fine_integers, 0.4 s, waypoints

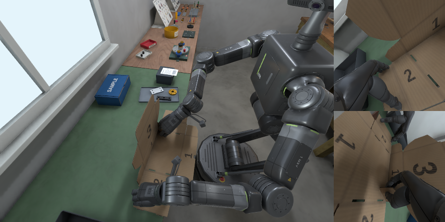R 526 188 835, 42 -25 -87, 53 85 2, 0, tips 16 42 121, 25 55 124, 9 53 123, -10 43 56, -22 41 51. L 535 485 819, -5 1 -100, -99 9 6, 96, tips 15 12 123, 21 -104 125, 4 -110 125, -13 -107 122, -27 -102 104. Base. Camera 457 626 1489, 8 -66 -74, -99 -12 0
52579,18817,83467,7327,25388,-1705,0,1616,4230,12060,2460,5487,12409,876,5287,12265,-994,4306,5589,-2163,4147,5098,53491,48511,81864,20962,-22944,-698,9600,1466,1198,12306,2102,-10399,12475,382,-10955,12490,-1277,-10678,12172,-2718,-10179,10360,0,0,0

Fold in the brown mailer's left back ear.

52627,18628,82989,7368,25439,-1778,0,1986,7335,10325,1996,3782,11546,440,3864,11487,-1007,4334,5568,-2123,4147,5098,53830,48454,82507,20896,-22844,-842,9600,1476,1204,12321,2116,-10682,12412,472,-9589,12603,-1274,-10681,12168,-2770,-10414,10208,-11,9,3
